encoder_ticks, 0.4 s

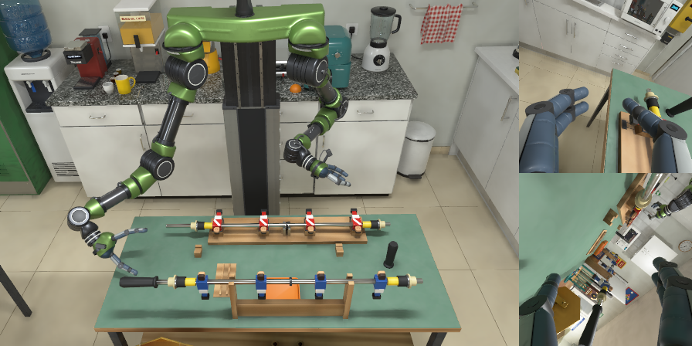R joints 42 27 63 52 -93 -150, 552 -380 944, 8 98 -20, -66 20 72, 126, tips 0 -75 145, 12 74 147, -12 74 146. L joints -35 -49 137 -79 -82 -151, 232 375 988, 6 88 -47, 97 7 25, 47, tips 0 33 145, 12 -32 147, -12 -31 147. Torso joints 654. Base. Camera 1474 100 2022, -78 -4 -62, -2 100 -3
2524,2355,2761,2642,993,342,126,0,-75,145,12,74,147,-12,74,146,1654,1495,3612,1154,1117,335,47,0,33,145,12,-32,147,-12,-31,147,654,0,0,2048

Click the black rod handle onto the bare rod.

2526,2355,2761,2642,992,341,126,0,-75,145,12,74,146,-12,74,146,1645,1494,3612,1153,1107,338,48,0,33,145,12,-32,146,-12,-32,147,654,11,92,2048
